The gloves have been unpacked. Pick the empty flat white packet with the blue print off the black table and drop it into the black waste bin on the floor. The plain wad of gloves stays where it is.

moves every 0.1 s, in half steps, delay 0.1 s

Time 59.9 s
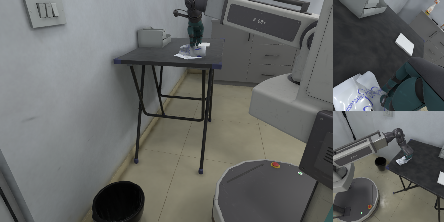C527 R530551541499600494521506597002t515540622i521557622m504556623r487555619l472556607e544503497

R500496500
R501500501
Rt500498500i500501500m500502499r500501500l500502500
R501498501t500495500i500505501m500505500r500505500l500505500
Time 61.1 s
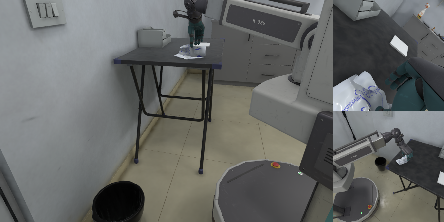C527 R530550540500600502525498597049t515516622i521580623m504580623r488579619l472581607e544504494

R500498500509504497500
R500498500506504497500
R500500500504504499500
R501500501504504499500
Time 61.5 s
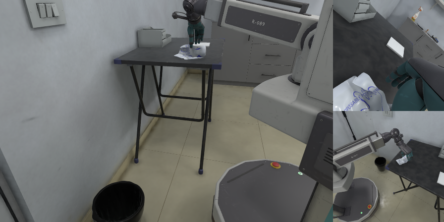C527 R530550540502600508528492596060t515510622i521585623m503585623r487586619l472586605e542506491

hold
hold
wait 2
R498502504499508501500
R497506506496516501500
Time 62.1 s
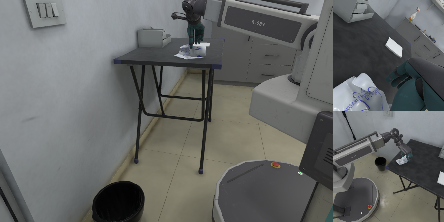C527 R531550541503600509530491595060t515510622i521585623m503585623r487586619l472586605e541506491

R496512507494520503500
R496518507494520503500
R497522506
R500526503
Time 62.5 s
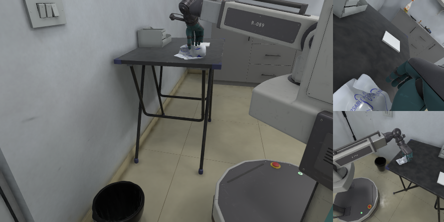C527 R530553541502600505543494590060t515510622i521585623m504585623r487586619l472586605e537508495

R501524501
R501522501
R501518501
R501514501
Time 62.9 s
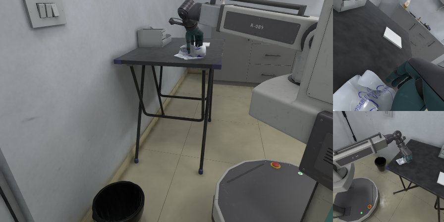C527 R530558541502600505543494590060t515510622i521585623m504585623r487586619l472586605e538512494

R500508503
R500506503
hold
hold
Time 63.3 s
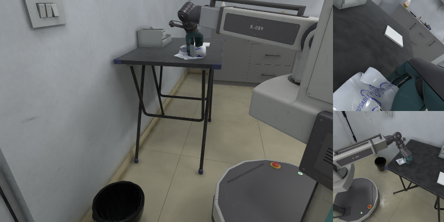C527 R530560542502600505543494590060t515510622i521585623m504585623r487586619l472586605e537513495

hold
R500500500t500503500i500498500m500496500r500496500l500497501
Rt500504500i500496500m500495500r500495500l500496501
R501500499t500504500r500495500l500496501
R501500499t500503500i500497500m500495500r500495500l500496501
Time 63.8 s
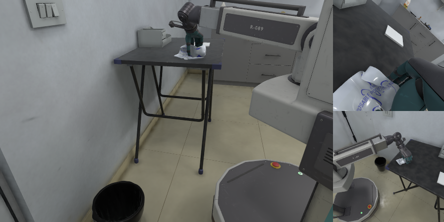C527 R530560541502600505543495590054t515513622i521582623m504582623r487582619l473583606e537514494

R499500499t500502500i500497500m500495500r500495500
Rt500502500i500497500m500495500r500495500l500497501
R500500500t500502500i500497500m500495500r500495500l500496501
Rt500503500i500496500m500495500r500495500l500495501
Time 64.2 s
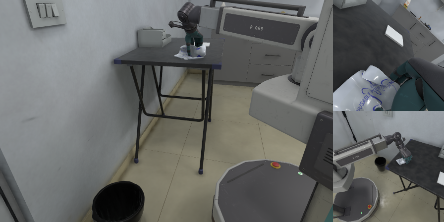C527 R529560541502600505543494590046t515516622i521578623m504575623r488576619l472579607e537514494

Rt500503500i500495500m500495500r500495500l500495501
Rt500504500i500494500m500495500r500495500l500495500
Rt500504500i500493500m500495500r500496500l500495500
Rt500504500i500493500m500495500r500495500l500495500
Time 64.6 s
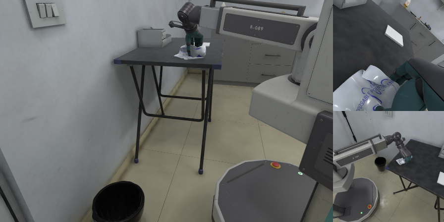C527 R529560541502600505543495590037t515519622i521573623m504570623r488570619l473573608e537514494

Rt499505500i500493500m500495500r500496500l500494500
Rt499505500i500493500m500495500r500496500l500494500
Rt500505500i500493499m500495500r500495500l500494500
Rt500505500i500492499m500494500l500494500
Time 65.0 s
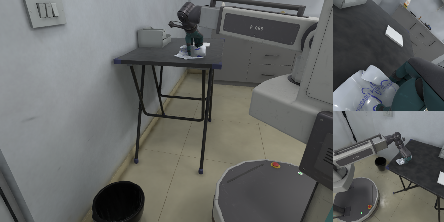C527 R529560541502600505543494590027t515523622i521566623m504565623r487566619l472567608e537514494

Rt500505500r500495500
Rt500505500m500494500r500495500
Rt500506500i500494499m500494500r500495500l500495500
Ri500494499m500494500r500495500
Rt500506500m501493499r500495500l500495500
Rr500494500
Rt500506500i500499500m501493499l501495500
Rr500494500l501495500
Rt500506500m500493499r500494500l501494500
Rt500506500m500493499r500493500l501494500
Rt500506500m500493499l501493500
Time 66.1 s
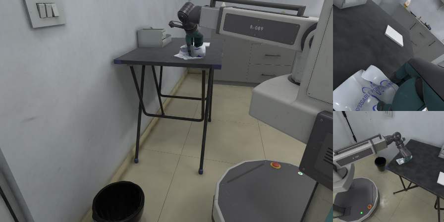C527 R529560541502600505543495590019t515528622i521563623m504560624r487562620l471563608e537514494

Rt500506500m500493499
Rt500506499m500493499r500493499l501492499
Rt500507499m500493499
Rr500493499
Rm500493499r500492499
hold
Rm500492499
Rl501498500
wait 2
Rt500506500m500492499r501492499
hold
Rt500506500
Rm501492499r501492499
Rt500506500m501491499
hold
Rt500506499r501492499
Rt500506499m500491498
Rt500506499
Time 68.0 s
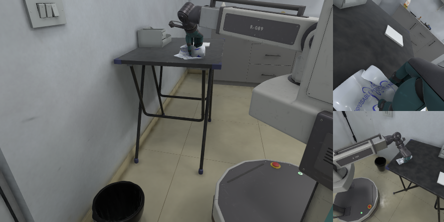C527 R529560541502600505543494590013t515532622i521563623m503557625r487558620l472562608e537514494

Rm500491498r501492499
Rm500491498
Rt500504499
Rt500501499m500491498
Rr500492499
Rt500504499i500498500m501495498r500494499l501497500
Rt501510497i500495499m501493497l501496500
Rt500504499i500497499m501493498l501494499
Rt500506500i500495499m501491498r500492499l501492499
hold
hold
Ri500496499r501492499
hold
Rr501491499l501497500
R501498501t500506499
hold
R501496501
R501494501
Ri500502500
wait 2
R501494501500502500500t500505498i500501500m500494497r501496498
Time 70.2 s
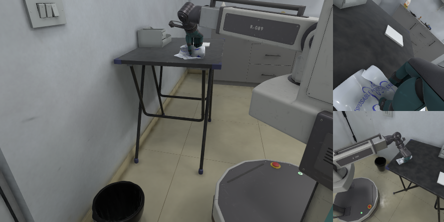C527 R530560541502600505543495590007t515536622i521560622m504554624r487555621l472560608e537513494

Rt501512495i500497499m500493496
Rt502518492i499493498m501491495l501497500
Rt502519492
hold
hold
R500496503
R503490509504500499500
R510470526516500493500
R521446546530500485500
R530420565543500479500
R538394582558500471500
R548366598572500466500
R501500501500500500500
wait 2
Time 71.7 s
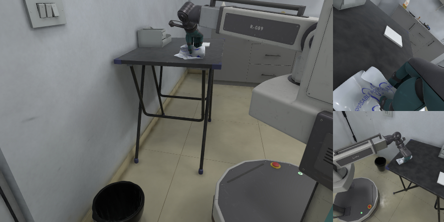C527 R529559541502600506543494590002t515538621i521558622m504552623r487553620l472559608e537513494

hold
Rm500493497
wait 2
R501498499
R501496499
R501492499
R501490499
R503488500
R503486500
R503484500i500496499
hold
R501484501
hold
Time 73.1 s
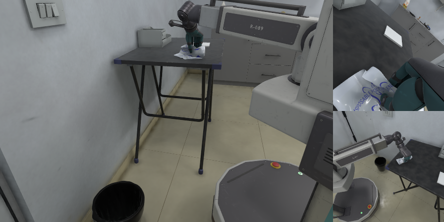C527 R530559541503600505543494590000t516542620i521557621m504551623r487553620l473558608e537513494

Rt501512495
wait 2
R501482501m501493497l500498500
R501478501r500498500
R500474503
R500472503
R500468503i500495499
R500466503
R501464504
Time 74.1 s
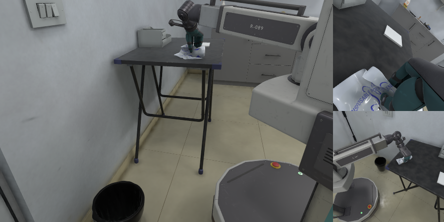C527 R530559540503600504543495590000t517543620i521558622m504551623r487553620l473558608e537512494

hold
R501464504
R500464506
R500464506t500511495
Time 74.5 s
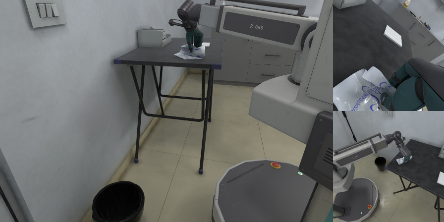C527 R530558540503600504543495590000t517543620i521558622m504551623r487553620l473558608e537511494

hold
hold
Rt500512495i500493498m501492497r500497499
Rt501515493i500491497m501491496
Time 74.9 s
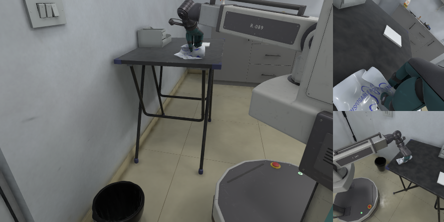C527 R530557540504600504543495590000t517543620i521558622m504550623r487553620l473558608e537511494

R500482506t502521489i499487496m501489495l500498500
R498492504t502522488
R498494504t502523488
Ri499487496r500496499
R498496504m501489495
hold
R498492504
R498488504i499486496
R498484504
R498480504
R498476504
R500474503m500488494
R500472503
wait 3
R500472503t502524487
R500470503
hold
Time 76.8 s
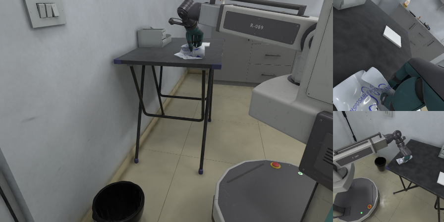C527 R530557540504600504543495590000t517543620i520558622m506550624r487552620l473557608e537511494

hold
R500468503i500486495
hold
hold
R500466503
hold
R500464503
Rr501496499
R500462503
hold
hold
Rl500498500
hold
Rt502525486
hold
hold
hold
R500460503
hold
R500456503
hold
R500454503
hold
R500452503
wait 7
Rt502526486
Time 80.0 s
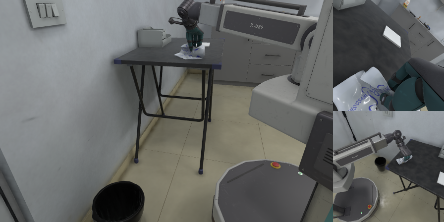C527 R530556540504600504543495590000t517542621i521557621m506550624r487551620l473557607e537510494

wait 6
R498450504
hold
R500446503
hold
R498444504
R498442504
R498440504i499487495
R498438504
R498436504
hold
R498434504
hold
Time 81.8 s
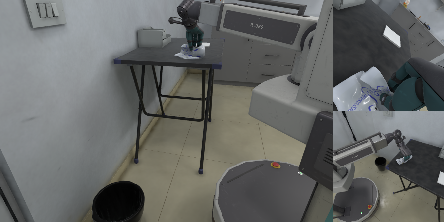C527 R530556540504600503543495590000t518542621i521556621m507550624r487551620l473556607e537510494

R498436504m498488494
hold
hold
hold
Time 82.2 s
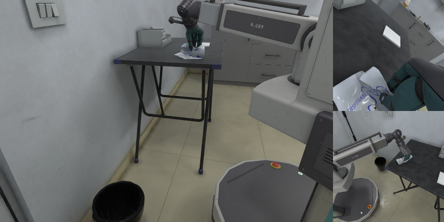C527 R530555540505600503543496590000t518542621i521556621m507550624r487551620l473556607e537509494

hold
Rl500498500
hold
hold
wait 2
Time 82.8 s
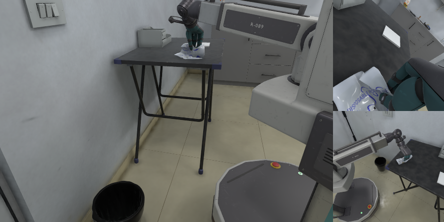C527 R530555540505600502543496590000t518542621i520556621m507550624r487551620l473556607e537509494

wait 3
Rt503533479i499483493m498486492
Rt503534478i499482493
Rt503535477m498485492l500498500
hold
R497444506
hold
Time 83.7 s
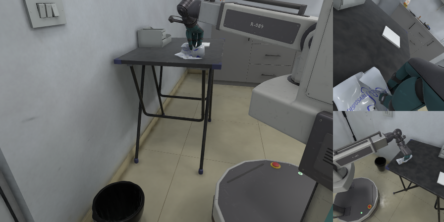C527 R530554540505600502543496590000t518541621i521556621m507550624r487551620l473556607e537508494

R498442504
R498440504
Rt503535477
R498438504t503535477i498481492
Rt503536477l500498499
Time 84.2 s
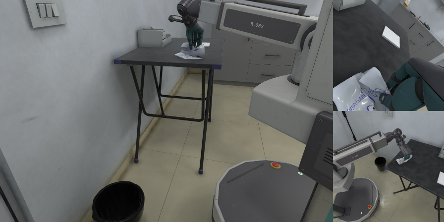C527 R530554540505600502543496590000t518542621i523556621m506549624r487550620l473556607e537508494

hold
hold
hold
hold
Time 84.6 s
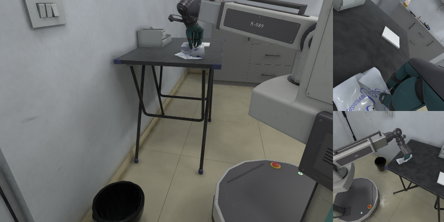C527 R530553540505600502543496590000t518542621i522556621m505549624r487550620l473555607e537507494

hold
Rl500499500
hold
Rl500502500
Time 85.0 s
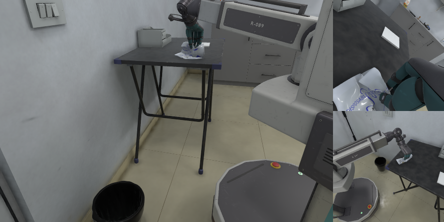C527 R530553540505600502543496590000t518542621i522556621m505549624r487550620l473554607e537506494

Rl500499500
Ri498480492
Rl500499500
hold
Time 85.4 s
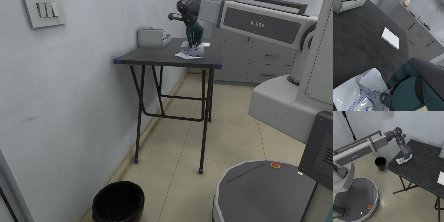C527 R530552540504600503543496590000t518543621i521556621m505548624r488550620l473555607e537506494

hold
hold
hold
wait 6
R503458503t504536476
